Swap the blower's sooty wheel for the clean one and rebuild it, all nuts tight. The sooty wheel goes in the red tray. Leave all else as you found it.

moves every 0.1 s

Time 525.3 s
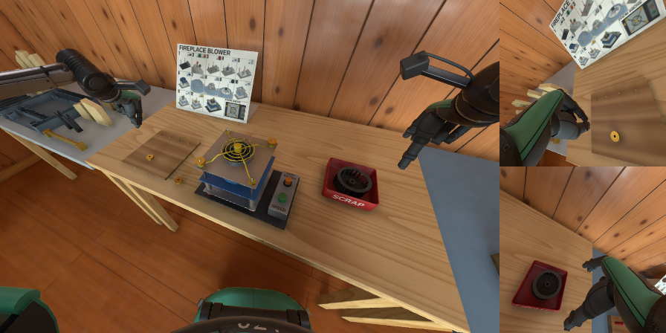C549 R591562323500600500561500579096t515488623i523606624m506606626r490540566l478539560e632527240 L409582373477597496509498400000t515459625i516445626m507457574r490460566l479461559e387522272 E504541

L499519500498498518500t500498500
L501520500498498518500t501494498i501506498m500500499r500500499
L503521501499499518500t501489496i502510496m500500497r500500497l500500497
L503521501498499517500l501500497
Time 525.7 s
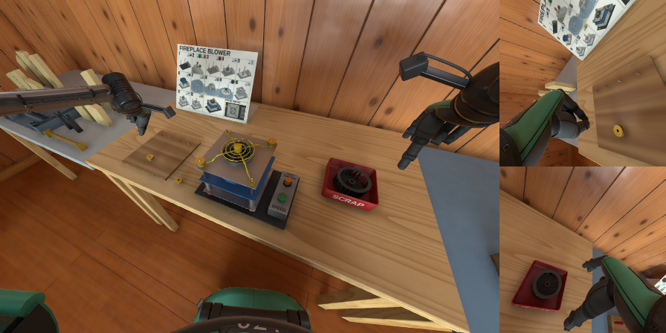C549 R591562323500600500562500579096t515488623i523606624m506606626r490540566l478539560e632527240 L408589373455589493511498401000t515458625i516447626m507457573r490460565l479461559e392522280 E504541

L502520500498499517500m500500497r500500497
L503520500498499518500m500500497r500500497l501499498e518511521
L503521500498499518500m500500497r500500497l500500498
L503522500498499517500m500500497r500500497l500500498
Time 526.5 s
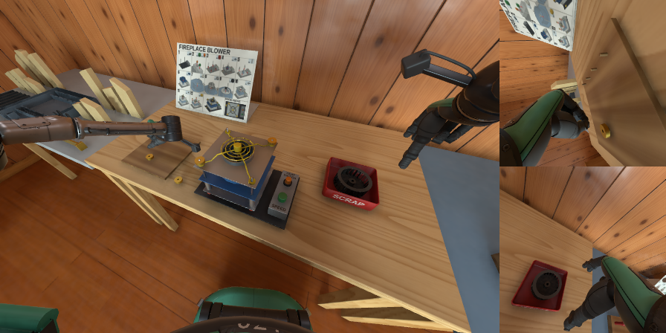C549 R591561323500600500561500579096t515488623i523606624m506606626r490540566l478539560e632527240 L409606373422562488514498401000t515457624i517447625m507456565r490459558l479459552e406531294 E504541

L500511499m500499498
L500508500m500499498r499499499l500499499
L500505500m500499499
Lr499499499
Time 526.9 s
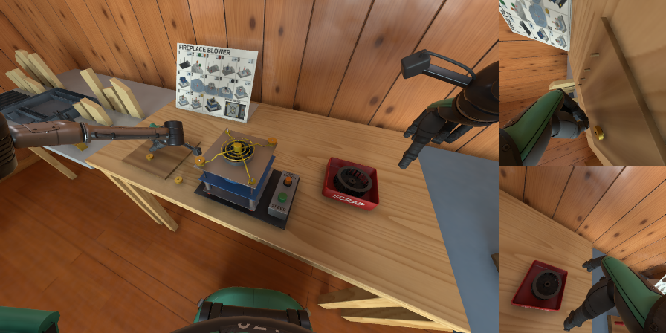C549 R591561323500600500561500579096t515488623i523606624m506606626r490540566l478539560e632527240 L409610373422561488514498401000t515457624i517447625m507455563r490458556l478458551e407533295 E504541

Lr500498499
hold
Li501508497
Lt500497499i500499500m500501503
Lt500516503i500484503m499502523r500501501
Lt498536503i501463502m498485550r500502504l501501502
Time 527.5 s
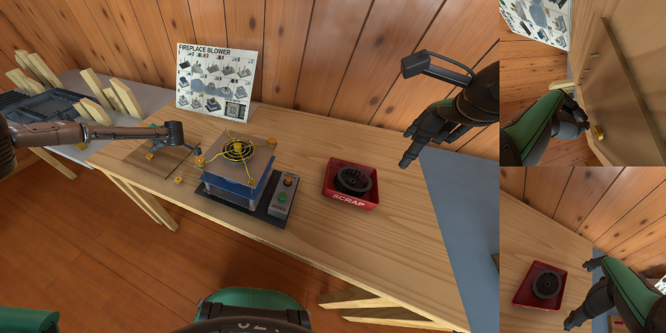C549 R591561323500600500561500579096t515488623i523606624m506606626r490540566l478539560e632527240 L409610373422562488514498401001t515464626i516438628m506459577r490457556l478458551e407533295 E504541

Lt501542501i505455499m498447556r500502507l501501503
Lt501538497i505467497m501444538r500502508l501503506
Lt501525495i506482496m502460512l500502506
Lm502481500r500501503
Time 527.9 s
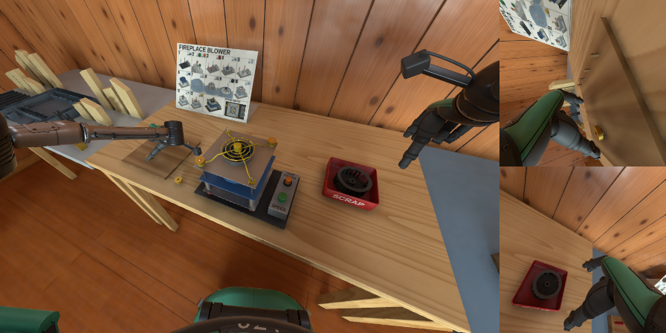C549 R591561323500600500561500579096t515488623i523606624m506606626r490540566l478539560e632527240 L409610373422562488514498401090t515506625i522398626m506405626r490460564l479461557e407533295 E504541

Lm500489499r500500502l500500503
hold
L500498500t500493501i500502500m500505500
L500493500t500487501i500507500m500513500
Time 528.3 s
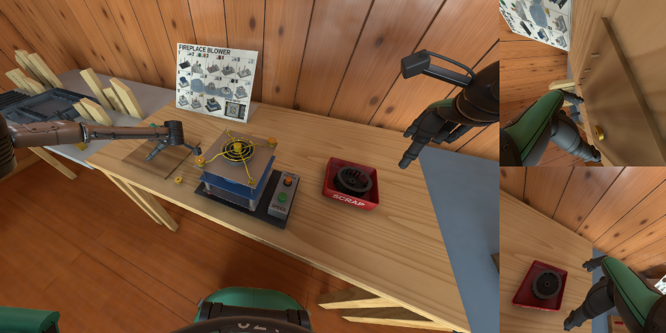C549 R591561323500600500561500579096t515488623i523606624m506606626r490540566l478539560e632527240 L409609373422561488514498401093t515508624i523400626m506398625r490460566l479461560e407533295 E504541

L500487500t500484501i500509500m500513500
L500479499t500487500i500507499m500512500
L498474498500500497500t500487500i500508499m500512500
L496471497499503487500t500486500i500510499m500512500e477482480
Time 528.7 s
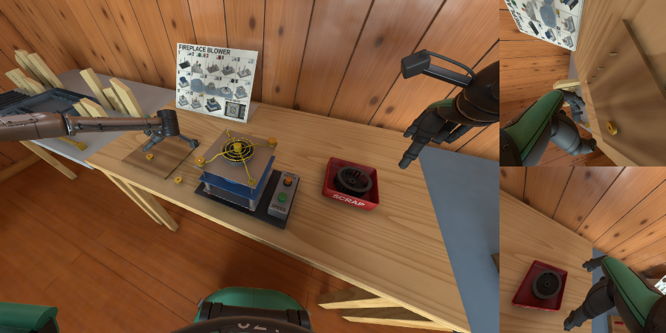C549 R591562323500600500561500579096t515488623i523606624m506606626r490540566l478539560e632527240 L409601372423563488514498401066t515492624i523409626m506413625r490460566l479461560e404530292 E504541

L494472495497506475500t500489500i501511500m500512500
L492480493497510466500t500496500i500512500m500505500
L490491492499512461500t500498500i500505500m500505500
L490498492501513459500t500498500i500505500
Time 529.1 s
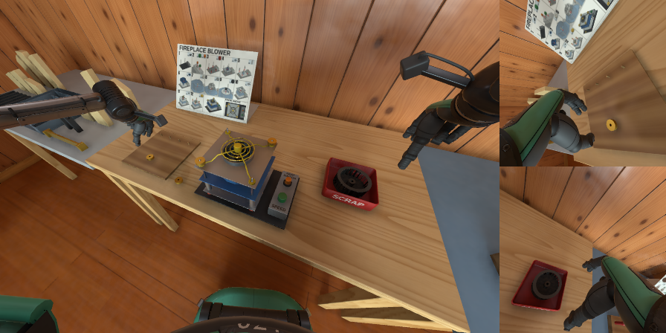C549 R591562323500600500561500579096t515488623i523606624m506606626r490540566l478539560e632527240 L407595370464593494495492400044t515483624i523423625m506424625r490460566l479461560e389527276 E504541

L491505493502513461500t500498500i500501500m500502500r500500499l500500499
L492514496503510472500t500494499i500504500m500503499r500500497l500500498
L494521498503505483500t500499500i500501500m500501500r500500499l501500500
L497522499t500496500i500503500m500503500r500500499l501500500
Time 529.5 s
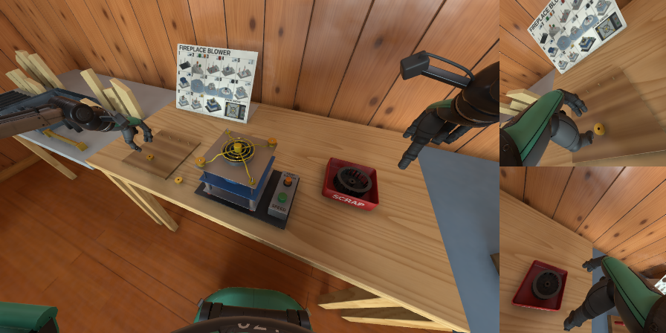C549 R591562323500600500561500579096t515488623i523606624m506606626r490540566l478539560e632527240 L406601368499600500482500402038t515479624i524426625m506427625r490460565l479461559e383531265 E504541

L499519500t500502501i501500500m500499501r500500502l500500501
L500515500i500499500
L500510500i500499500r500500501
L500505500e501498502
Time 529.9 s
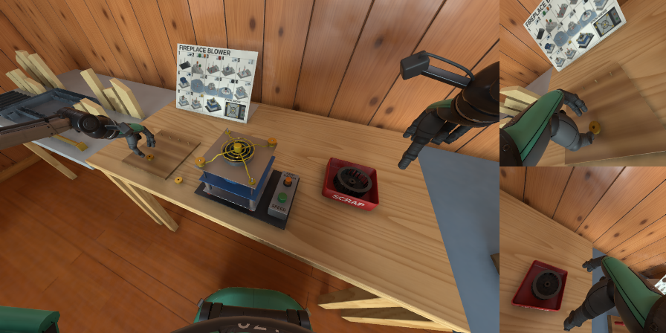C549 R591562323500600500561500579096t515488623i523606624m506606626r490540566l478539560e632527240 L406607368500600500482500402039t515480625i524425625m506426625r490460566l478461559e383533266 E504541

Le501497502
hold
hold
L501505496500501500500
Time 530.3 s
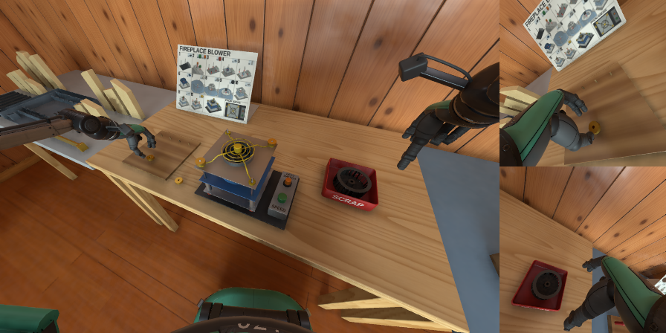C549 R591562323500600500561500579096t515488623i523606624m506606626r490540566l478539560e632527240 L406608368500600500482500402039t515480625i524425625m506426625r490460566l478461559e383533267 E504541

L501510493
L501512494
L501512497
L501510499
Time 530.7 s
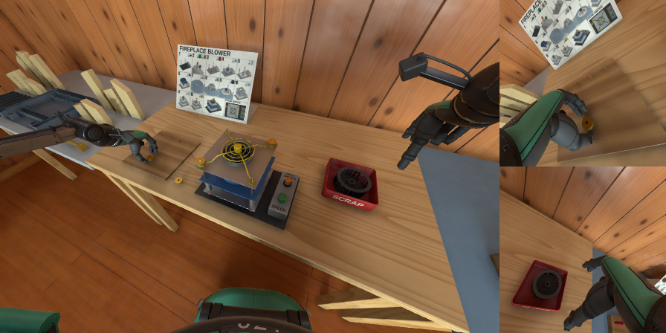C549 R591562323500600500561500579096t515488623i523606624m506606626r490540566l478539560e632527240 L406613366500600500481500402039t515480625i524425625m506426625r490460566l478461559e383534266 E504541

L500507499
L500503500
hold
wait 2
Lt500493500i500505500m500505500
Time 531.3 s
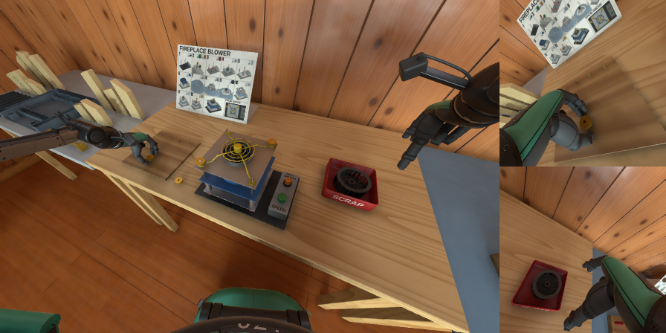C549 R591562323500600500561500579096t515488623i523606624m506606626r490540566l478539560e632527240 L406614366500600500481500402039t515480625i524425625m506426625r490460566l478461559e383534267 E504541

L499500500
Li500505500m500506500
Lt500494500i500505500m500506500
Lt500495500i500505500m500505500
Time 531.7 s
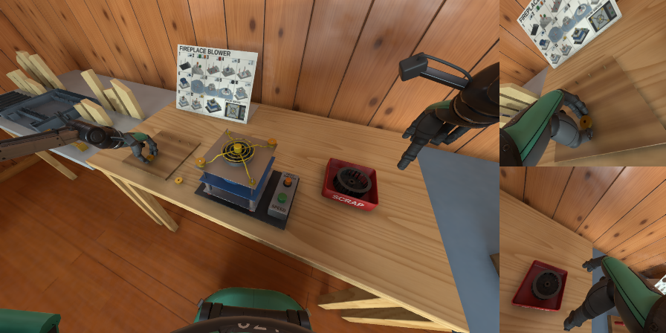C549 R591562323500600500561500579096t515488623i523606624m506606626r490540566l478539560e632527240 L406614366500600500481500402026t515473625i524432625m506433626r490460566l478461559e383534267 E504541

Lt500495500i500505500m500506500
Lt500500499i500505500m500501499
Lt500497499i500501500m500502499
Lt500490497i499502499m500504498r500500499
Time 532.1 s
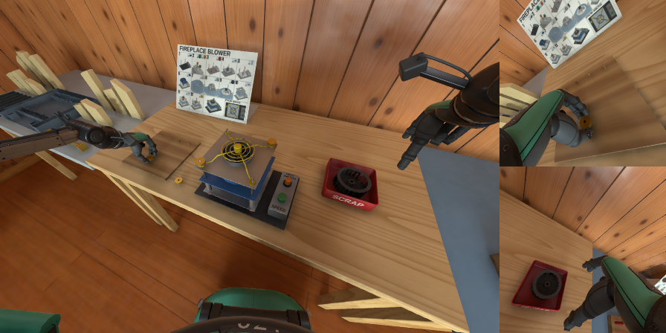C549 R591562323500600500561500579096t515488623i523606624m506606626r490540566l478539560e632527240 L406614366500600500481500402022t515472625i524436626m506435625r490460566l478461559e383534267 E504541

L500499500t501484496i499504498m500506498r500500497l501500497
L500495500t501486496
L500491500t501488497m500507498r500500497
L500489499i499505499r500500497l501499497
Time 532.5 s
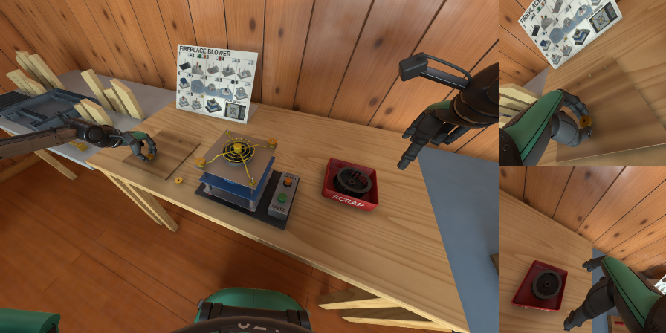C549 R591562323500600500561500579096t515488623i523606624m506606626r490540566l478539560e632527240 L406612366500600500481500402019t515469624i524435625m506435626r490460563l479461557e383534266 E504541

L500489499
Lr500500497
L500498500r500500497l500500498
hold
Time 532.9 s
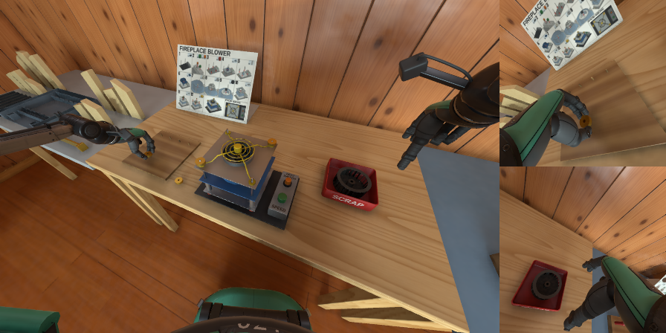C549 R591562323500600500561500579096t515488623i523606624m506606626r490540566l478539560e632527240 L406610366500600500481500402019t515469624i524435625m507435626r490460560l479460554e383533265 E504541

hold
L500493500r500499498l500499498
L500485500
L500477500
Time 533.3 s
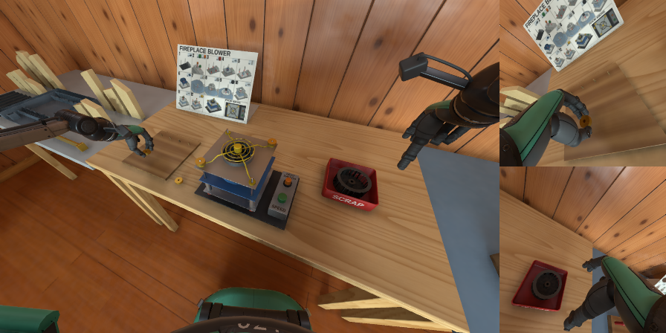C549 R591562323500600500561500579096t515488623i523606624m506606626r490540566l478539560e632527240 L406606366500600500481500402019t515469624i524435625m507435626r491459557l479459551e382533265 E504541

L501472499500499500500r499499499l500499499
L505465499500496499500
L511459499500492499500
L521458498499484500500r500498499
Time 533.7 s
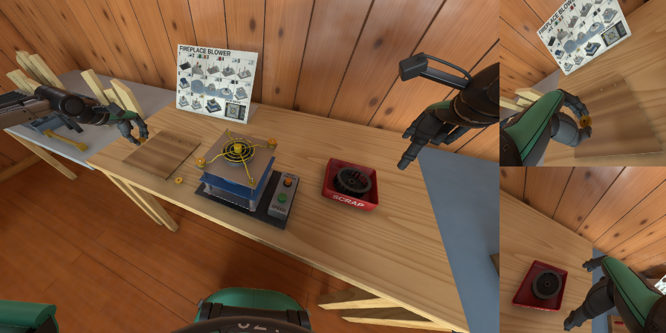C549 R591562323500600500561500579096t515488623i523606624m506606626r490540566l478539560e632527240 L409590366500600500490500400019t515469624i524435625m507435626r490458556l478459551e381531262 E504541

L532460498499475500500t501486496i499506498m499508497e504487510
L541465499500467500500t501485495i499507498m499509496e510483521
L546471499500462500500t502484495
L549476499499460500500
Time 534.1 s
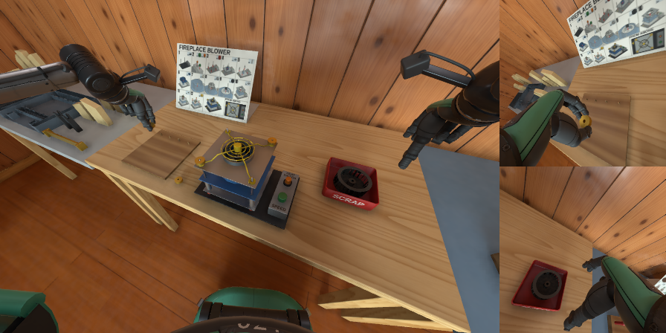C549 R591562323500600500561500579096t515488623i523606624m506606626r490540566l478539560e632527240 L426575365500600500540500408018t515469624i523436625m506436625r490457556l478459551e385524270 E504541

L551479499499459500500t501484495
L552480498499458500500e547478551
L552481497499458500500e556480548
L552482497499458500500e562486544
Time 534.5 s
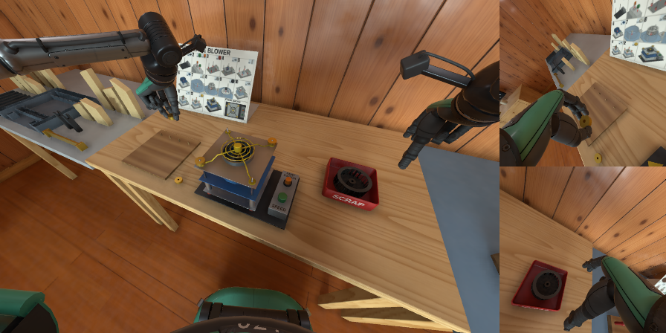C549 R591562323500600500562500579096t515488623i523606624m506606626r490540566l478539560e632527240 L448567365500600500586500448018t515469624i523436625m506436625r490457556l478459551e404516290 E504541

Re501500500 L553485497499458500500e569483537
L552490497499459500500e575477527
L550492498499462500500e576477517
L545495498500465500500e571487510
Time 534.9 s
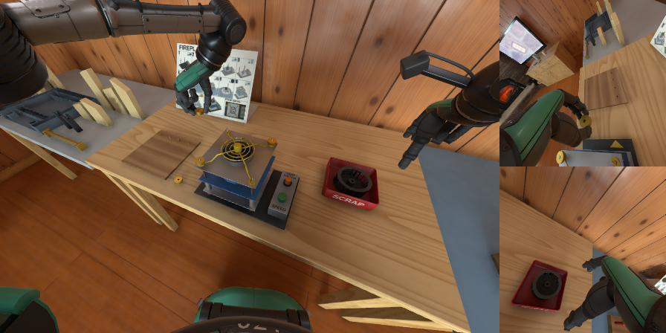C549 R591562323500600500562500579096t515488623i523606624m506606626r490540566l478539560e632527240 L469563364500600500600500505018t515469624i523436625m506436625r490457556l478459551e434507302 E504541

L540498498500469499500e561500506
L533504498500473499500e556507504
L527508499500476499500e552508499
L520511500501482499500e538510499
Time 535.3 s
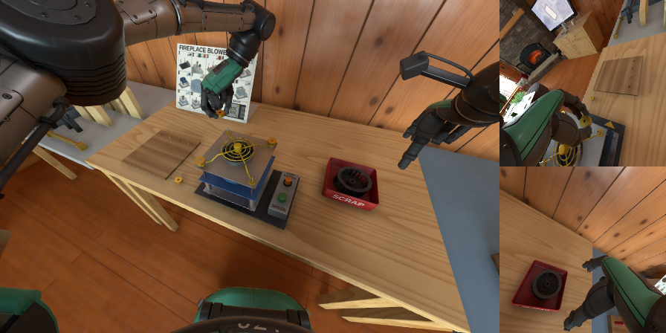C549 R591562323500600500562500579096t515488623i523606624m506606626r490540566l478539560e632527240 L483565363500600500590500544018t515469624i524436625m506436625r490457556l478459551e459509304 E504541

L513513500501488499500e524512500
L506514499500493500500e513511500
L501511500500496500500
Lt499489497i500505499m500506498
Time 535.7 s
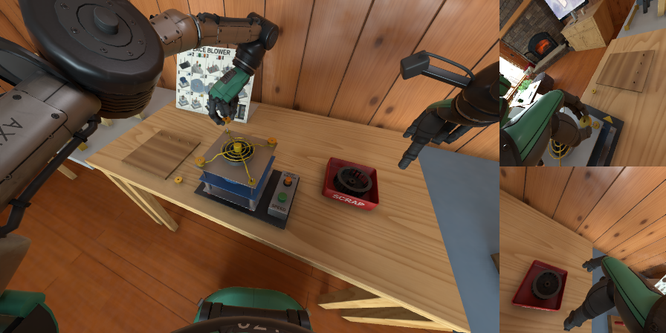C549 R591562323500600500561500579096t515488623i523606624m506606626r490540566l478539560e632527240 L486570363500600500585500552018t515469624i524436625m506436625r490457556l478459551e467513304 E504541

hold
hold
hold
hold
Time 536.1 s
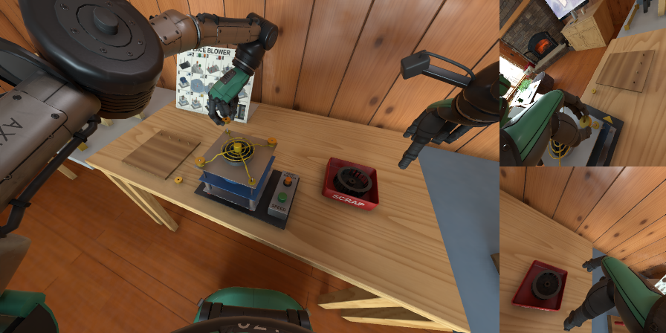C549 R591562323500600500561500579096t515488623i523606624m506606626r490540566l478539560e632527240 L485570363500600500585500552019t514469624i524436625m506435626r490457556l478459551e466513304 E504541

L500505500
L499510501
L499510501
L499507500e496507503
